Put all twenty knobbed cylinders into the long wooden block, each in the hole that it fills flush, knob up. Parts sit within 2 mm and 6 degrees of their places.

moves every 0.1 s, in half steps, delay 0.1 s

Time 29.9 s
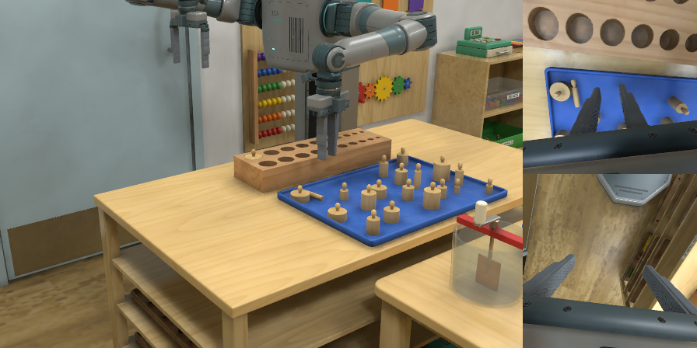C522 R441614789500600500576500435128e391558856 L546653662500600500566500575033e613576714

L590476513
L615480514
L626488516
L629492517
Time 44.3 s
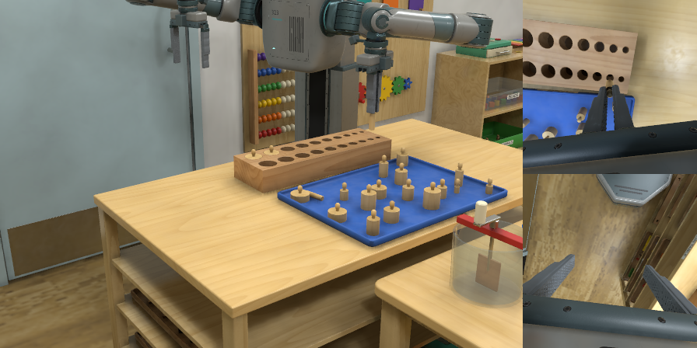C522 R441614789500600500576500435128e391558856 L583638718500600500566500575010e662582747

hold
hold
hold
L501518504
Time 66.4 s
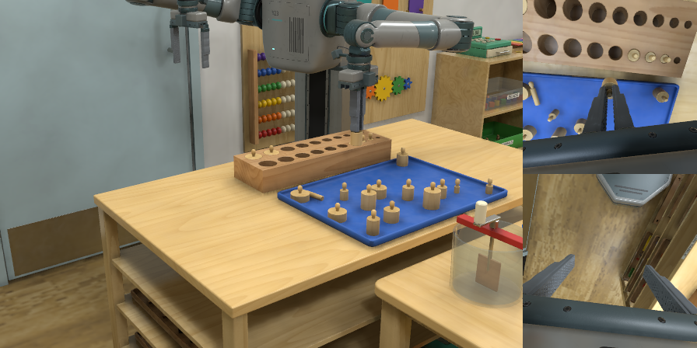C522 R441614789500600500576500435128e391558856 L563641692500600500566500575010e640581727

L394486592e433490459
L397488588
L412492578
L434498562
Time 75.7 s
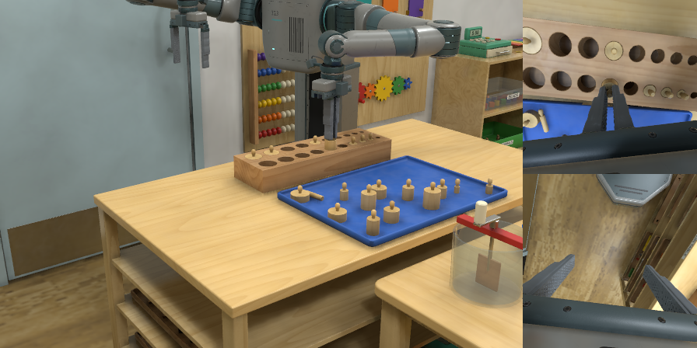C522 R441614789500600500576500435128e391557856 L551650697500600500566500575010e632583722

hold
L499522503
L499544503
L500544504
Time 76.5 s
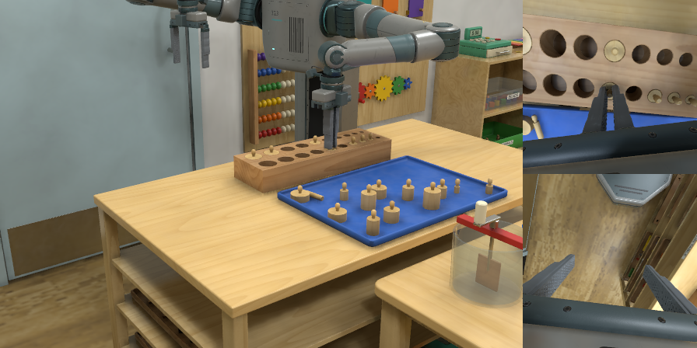C522 R441614789500600500576500435128e391557856 L551657697500600500566500575010e632585722

hold
hold
L501492504
L501470504
L503442501
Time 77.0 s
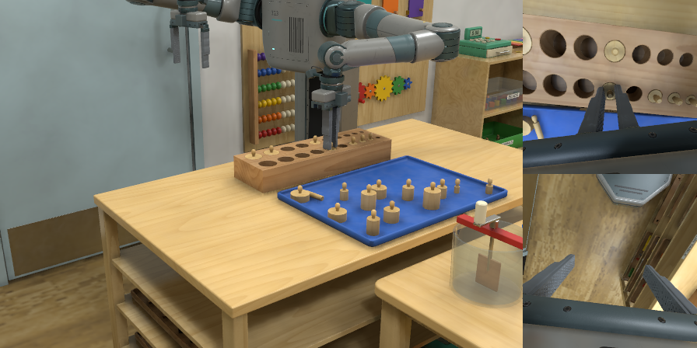C522 R441614789500600500576500435128e391557857 L551657697500600500566500575018e632585722

L510416488
L523410470500500500516e504472500
L543434443
L560468422
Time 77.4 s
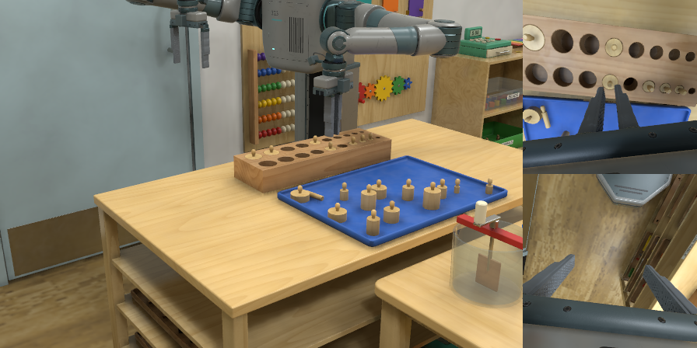C522 R441614789500600500576500435128e391557856 L552645694500600500566500575020e633582723

L572498408
L574512403
L574520403
L574524403
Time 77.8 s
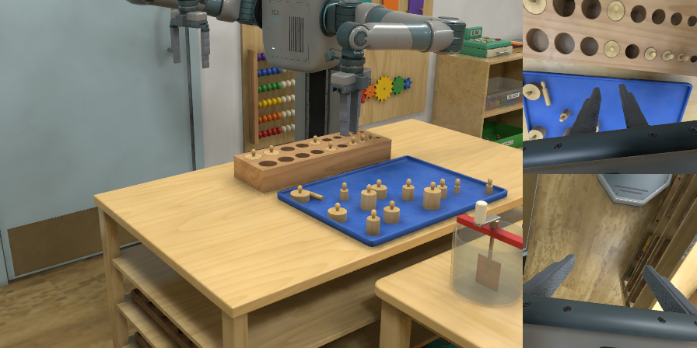C522 R442614789500600500576500435128e391557856 L563643679499600501566499575034e636581724

L574528403
L574530403
L574532403
L573534404e467506480
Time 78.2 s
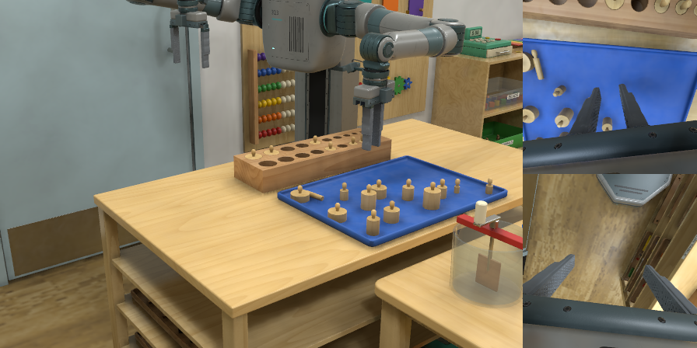C522 R441614789500600500576500435128e391557857 L578648660499600502566499575034e634583723

L573536404e457504476
L570534407e447508473
L560528422
L546522440
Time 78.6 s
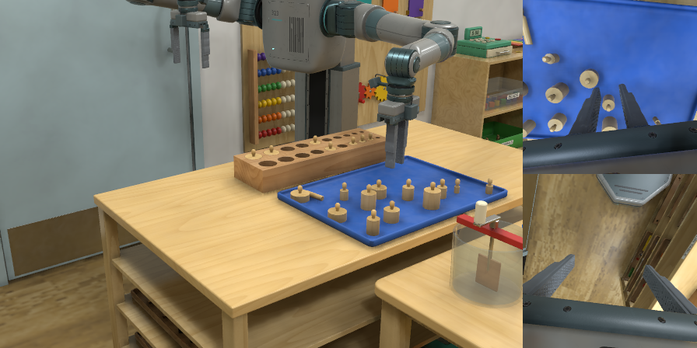C522 R441614789500600500576500435128e391557857 L591655643499600502566499575034e626584719

L528514466
hold
hold
hold
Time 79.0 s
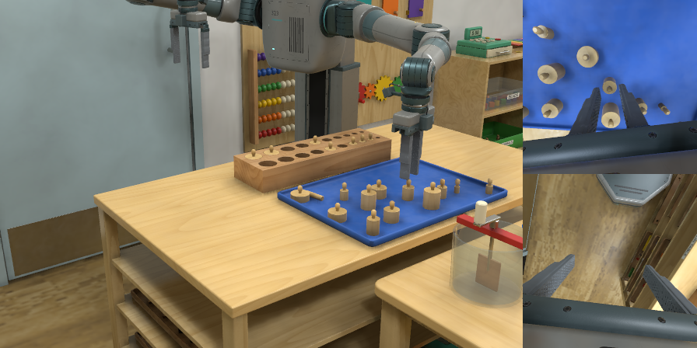C522 R441614789500600500576500435128e391557857 L595657637499600501566500575034e623585718

L500518500497500499490
L500536500
L499538503
L499524503
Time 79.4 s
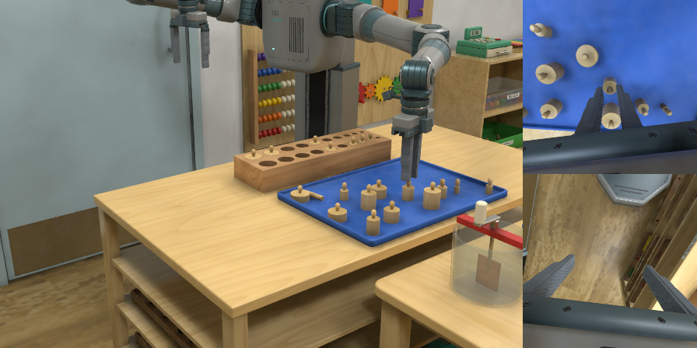C522 R441614789500600500576500435128e391557857 L595660637500600500566500575024e623586718

hold
hold
hold
L500496504500500500476
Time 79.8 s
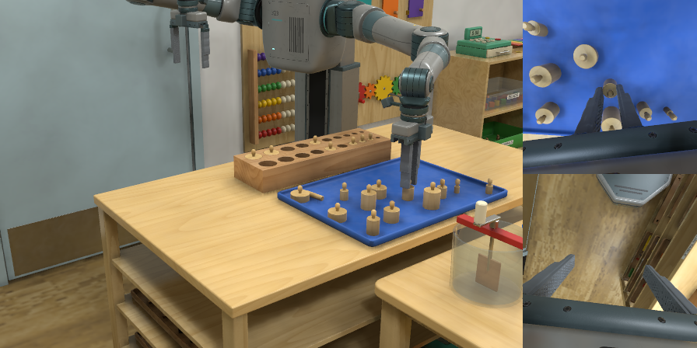C522 R441614789500600500576500435128e391557857 L595664637500600500566500575024e622587718

hold
hold
L501496502
L501482502
L499454503
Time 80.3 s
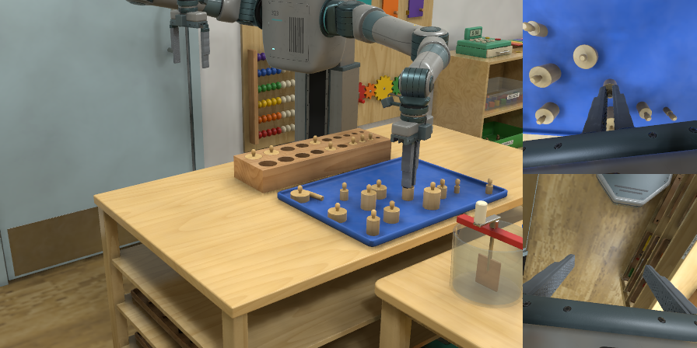C522 R441614789500600500576500435128e391557857 L595664637500600500566500575010e622587718

L492428514
L481414535
L468422563
L455440590
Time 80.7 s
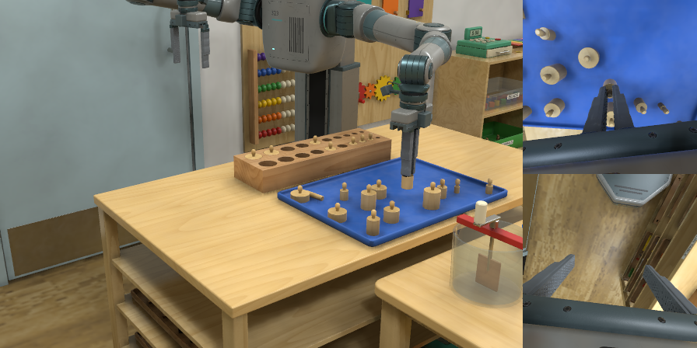C522 R441614789500600500576500435128e391557857 L593652640500600499566500575010e628583720

L444460607
L437472616
L436478619
L434482619
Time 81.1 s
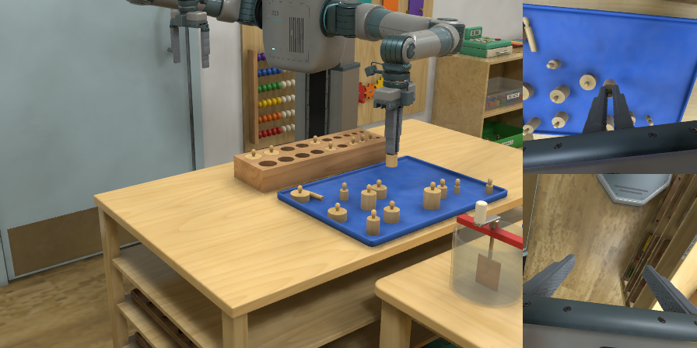C522 R441614789500600500576500435128e391557857 L584645657501600499566501575010e638582726

L435484621
L435486621
L435486621
Re501500497 L434486619e500492500
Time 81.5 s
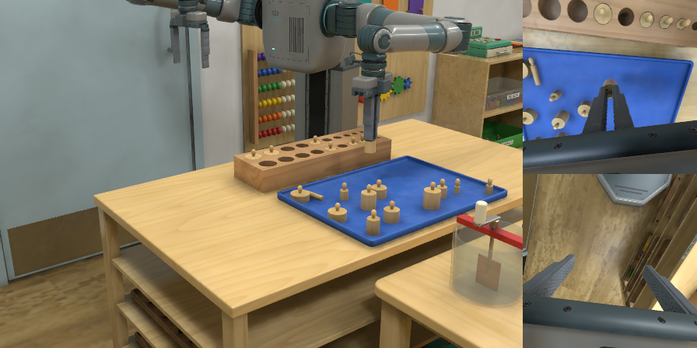C522 R441614789500600500576500435128e391557857 L572643677500600499566501575010e641581728

L434488619
L435488621
L435492621
L435492621
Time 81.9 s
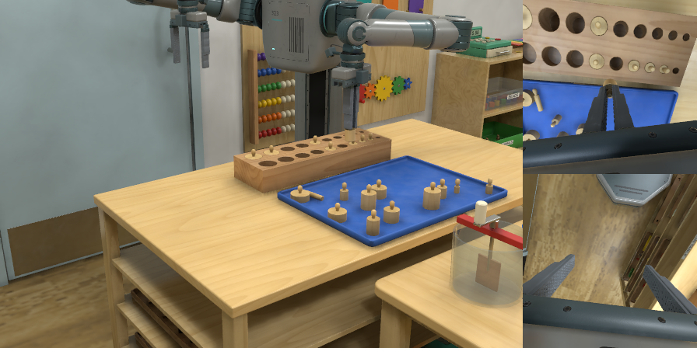C522 R441614789500600500576500435128e391557857 L561641698500600499566501575010e640580727

L441494610
L451498591
L467504564
L481514535
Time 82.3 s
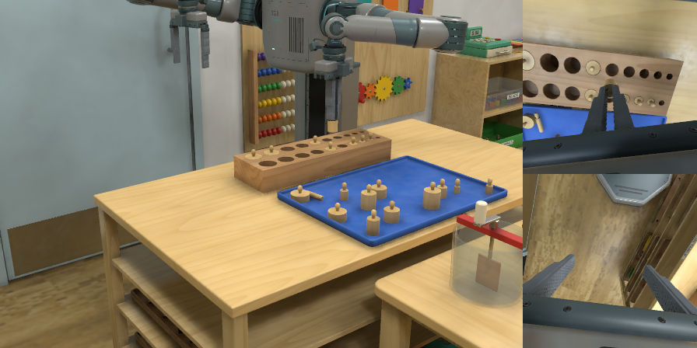C522 R441614789500600500576500435128e391557857 L552640714500600499566501575010e636580725

L493514515
L498510505
hold
hold
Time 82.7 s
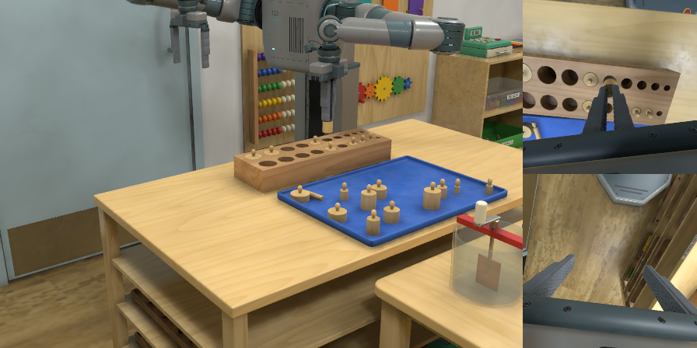C522 R442614789500600500576500435128e391557856 L550643718500600500566500575010e635581724

hold
L499516503
L498534501
L501542502
L501534502
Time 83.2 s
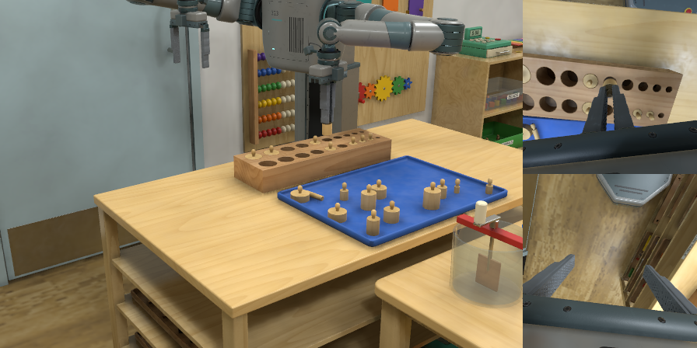C522 R441614789500600500576500435128e391557857 L550646718500600500566500575010e634583724

L499520503
hold
L499500503
hold
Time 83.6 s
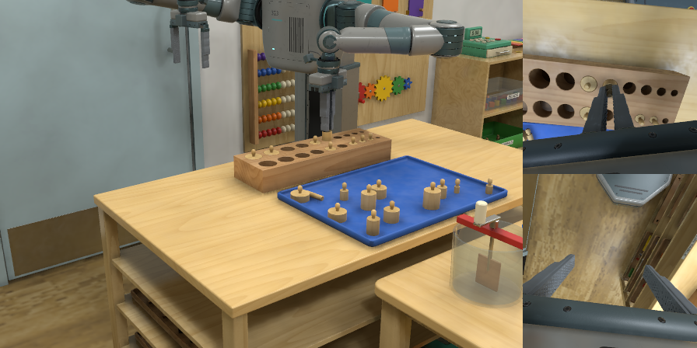C522 R441614789500600500576500435128e391557857 L550650718500600500566500575010e634584724

hold
L501522502e499498498
L501544504e497504499
L501542504e497508499
L499526503
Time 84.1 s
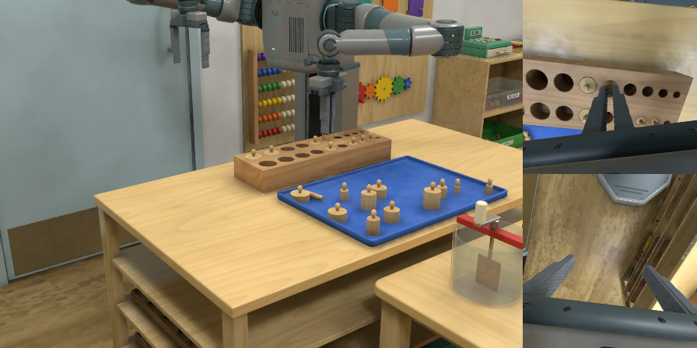C522 R441614789500600500576500435128e391557857 L550655718500600500566500575010e635584724

hold
L499502503500500500510
L499498503500500500508
hold
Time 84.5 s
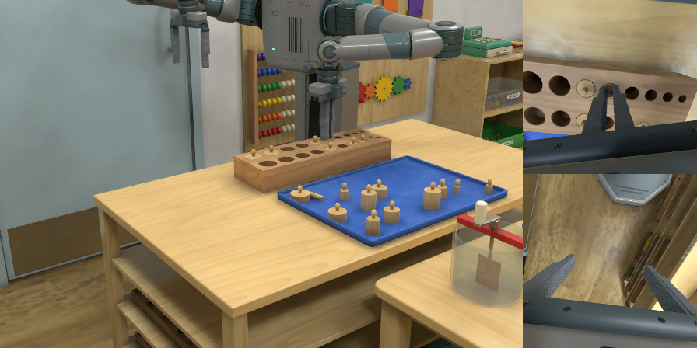C522 R441614789500600500576500435128e391557857 L550657718500600500566500575019e634585724

L501498502
L501492502
L501468504
L503436501
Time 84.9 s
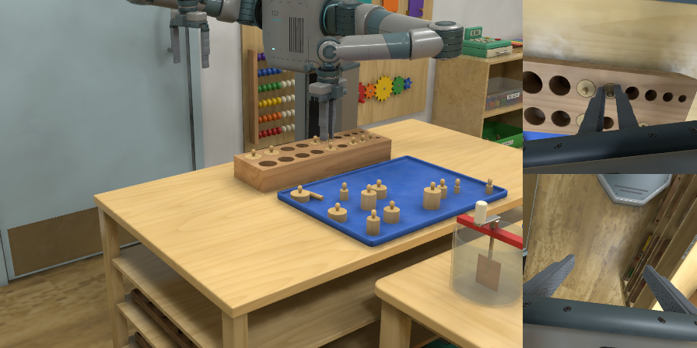C522 R441614789500600500576500435128e391557857 L550656718500600500566500575018e635584724

L513406489
L527394470500500500515
L549410443
L569438422
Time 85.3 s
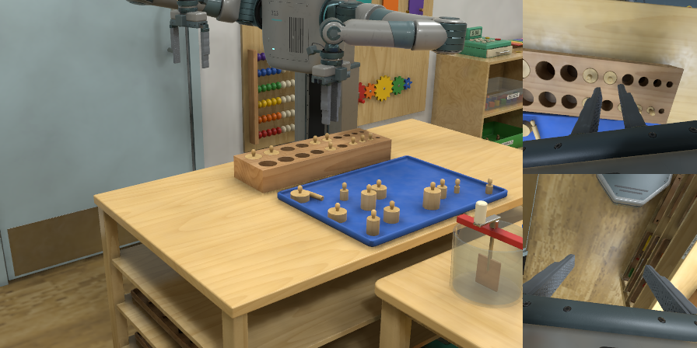C522 R441614789500600500576500435128e391557857 L553642714500600500566500575033e636581725

L582468407
L586490401
L590506399
L588516400
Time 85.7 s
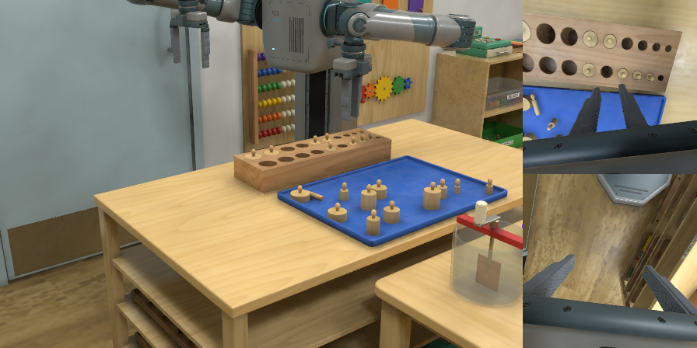C522 R442614789500600500576500435128e391557857 L567636698499600501566500575033e644580730

L588524400
L588528398
L588534400
L586536401
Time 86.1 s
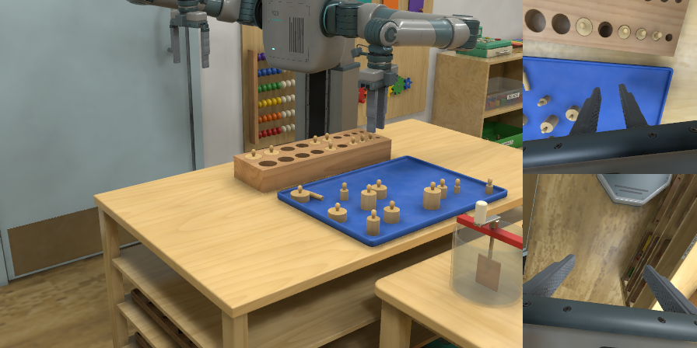C522 R441614789500600500576500435128e391557857 L584641678499600502566499575033e648581733

L586538401
L585538402e481502484
Re500508496 L585540402e473502478
L585542402
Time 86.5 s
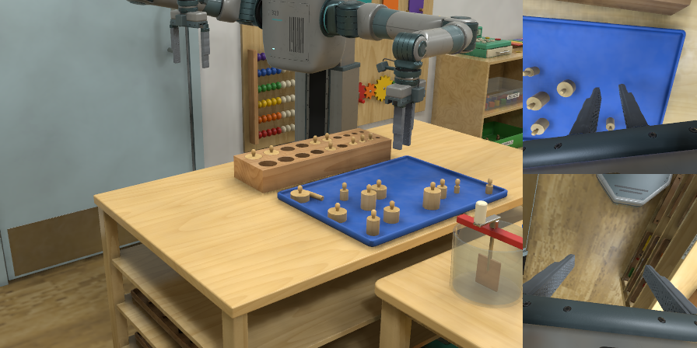C522 R442614789500600500576500435128e391557857 L599649660499600502566499575033e646581731

L585544402
L581542405
L570536420
L553528437
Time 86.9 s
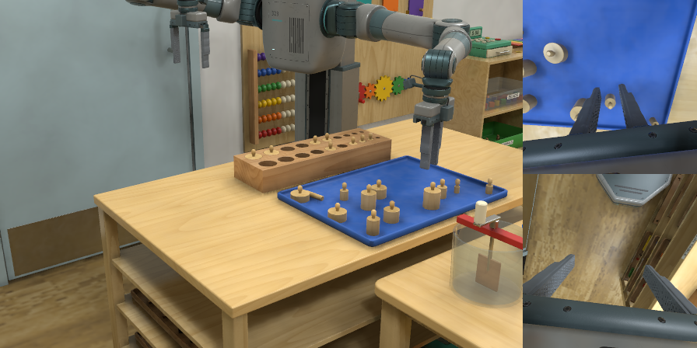C522 R442614789500600500576500435128e391558857 L613656644499600502566499575033e637584725

L531516463
hold
L503500497
hold
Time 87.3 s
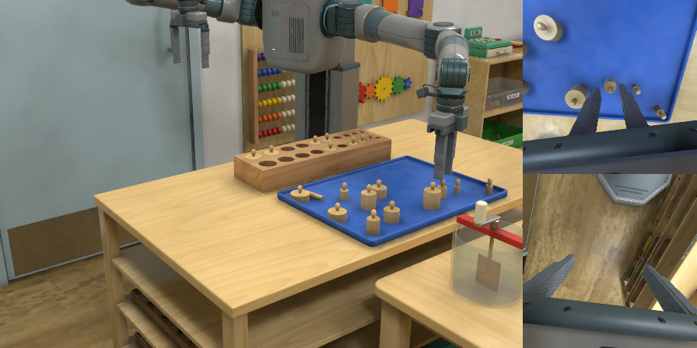C522 R441614789500600500576500435128e391558857 L617658639499600501566500575033e632585722

hold
L501518502499500498490
L501536504
L501536504
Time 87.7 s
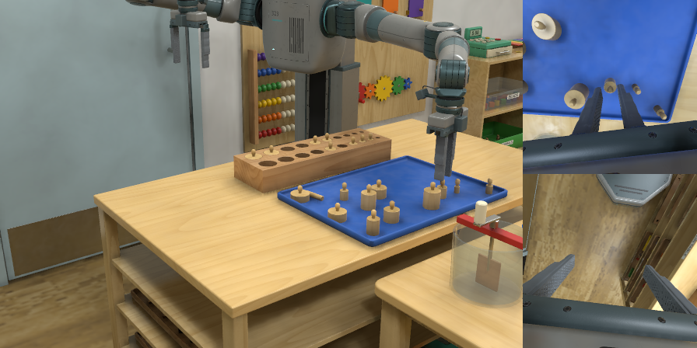C522 R441614789500600500576500435128e391558857 L618661639500600501566499575023e632586722

L501522502498500501500
hold
hold
hold
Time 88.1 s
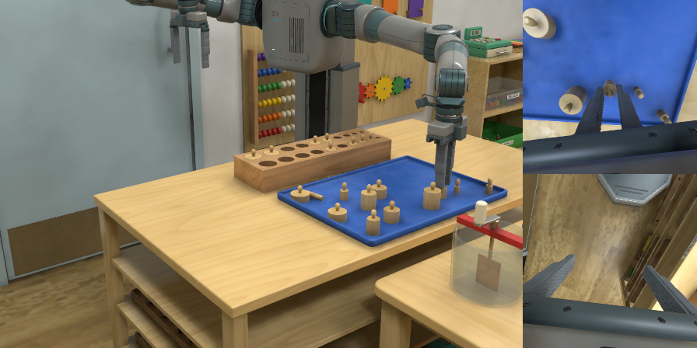C522 R441614789500600500576500435128e391558857 L618665639500600500566500575023e632587723

hold
L499498503500500500476
hold
hold
hold
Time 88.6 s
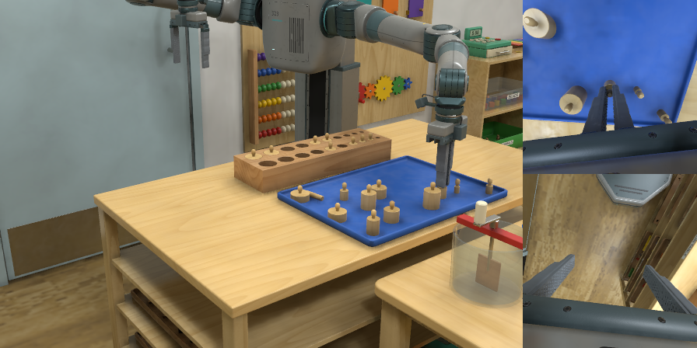C522 R441614789500600500576500435128e391558857 L618665639500600500566500575010e632587722

L500482504
L500454504
L492428514
L480416533
L464424557
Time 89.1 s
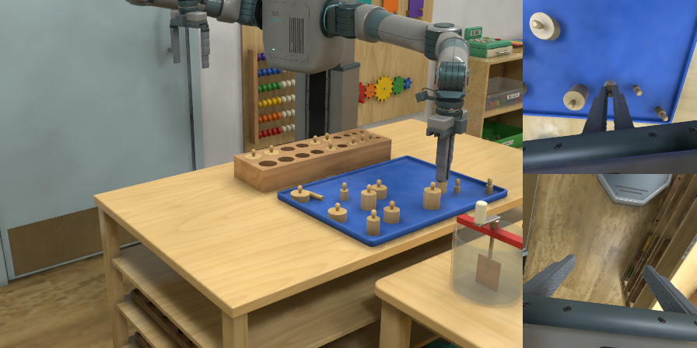C522 R441614789500600500576500435128e391558857 L617659639500600500566500575010e633585723

L446442583
L433462598
L426472609
L424480610
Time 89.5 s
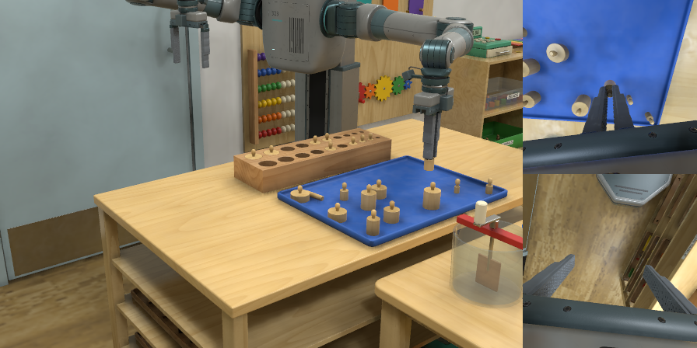C522 R441614789500600500576500435128e391558857 L609648651501600499566500575010e644582730

L425482612
L425484612
L425484612
L425486612
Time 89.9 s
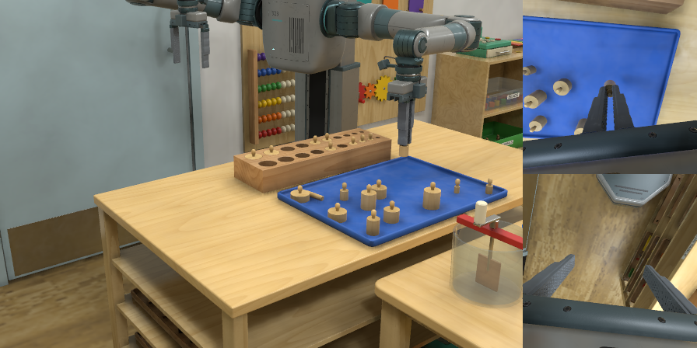C522 R441614789500600500576500435128e391558857 L596645669501600499566500575010e651581736

L425488612
L425490612
L423490613
L422490611
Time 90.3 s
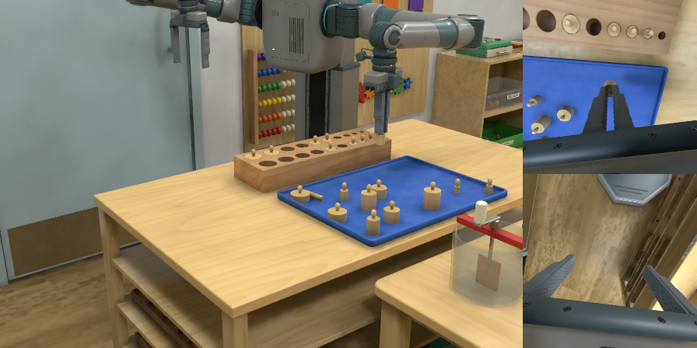C522 R441614789500600500576500435128e391558856 L583643688501600499566501575010e653581737

L422490611
Re501500497 L424492610e471494475
L425494612
L430494602
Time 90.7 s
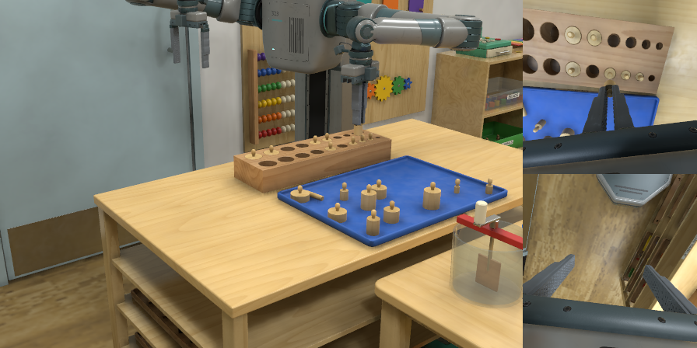C522 R441614789500600500576500435128e391558856 L568641709501600499566500575010e648580734

L443498586
L461504560
L479514534
L490516514
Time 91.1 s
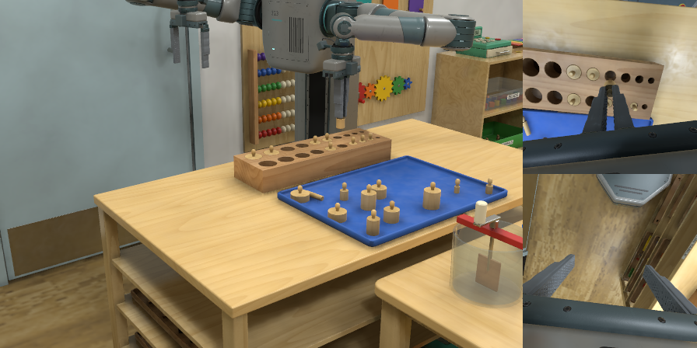C522 R441614789500600500576500435128e391558856 L559642723500600499566500575010e643580729

hold
hold
hold
hold
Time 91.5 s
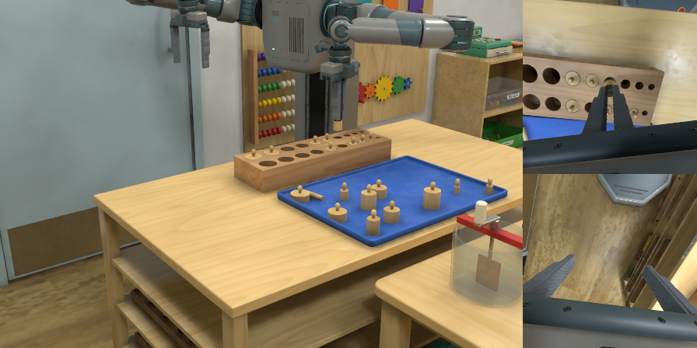C522 R442614789500600500576500435128e391558856 L558644723500600500566500575010e643581729

L501518502
L501536502
L501542502
L501532502
L501518502
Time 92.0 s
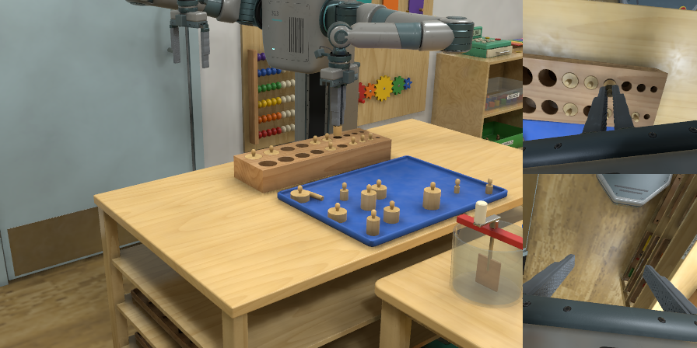C522 R441614789500600500576500435128e391558856 L559649723500600500566500575010e643582729

hold
hold
hold
L500520504
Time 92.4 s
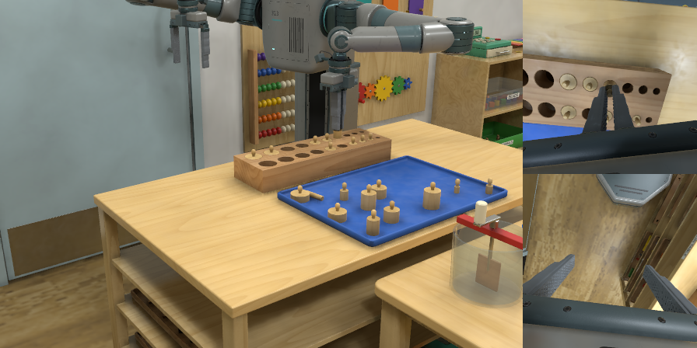C522 R441614789500600500576500435128e391558856 L559651723500600500566500575010e643582730

L500538504
L500538504
L499520503
L499506503
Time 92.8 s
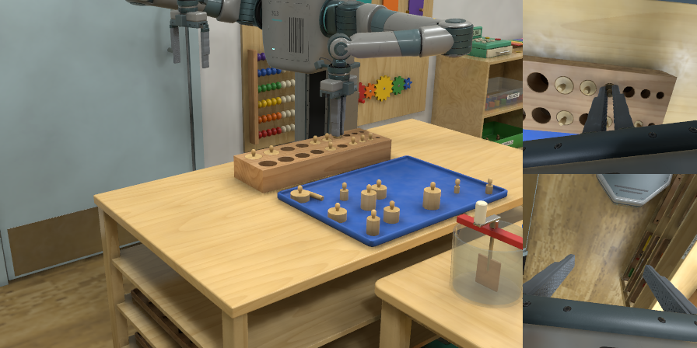C522 R441614789500600500576500435128e391558856 L559657723500600500566500575010e643584729

L499500503500500500510
L501500502500500500508
hold
L501498502
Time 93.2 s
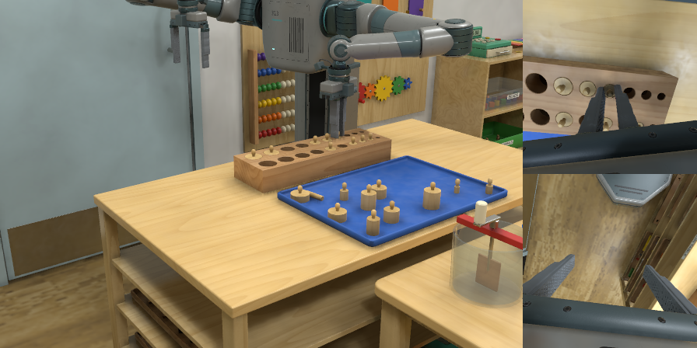C522 R441614789500600500576500435128e391558856 L559657723500600500566500575018e643584729

L499492503
L499468503
L500440500
L503410490
